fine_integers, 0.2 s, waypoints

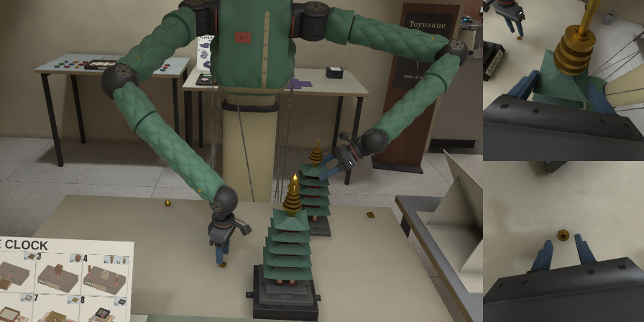R 787 -75 44, 0 0 -100, 95 -30 0, 43. L 535 257 237, -2 -81 -58, -100 3 0, 92. Base. Camera 1816 -12 889, -90 -1 -44, -2 100 3
78730,-7543,4433,25274,18605,-48,4293,53489,25706,23669,16234,-16737,8353,9188,0,0,0

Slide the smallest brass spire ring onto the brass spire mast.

78729,-7515,4064,25305,18648,33,4292,53481,25648,23644,16269,-16756,8334,8693,-5,7,0
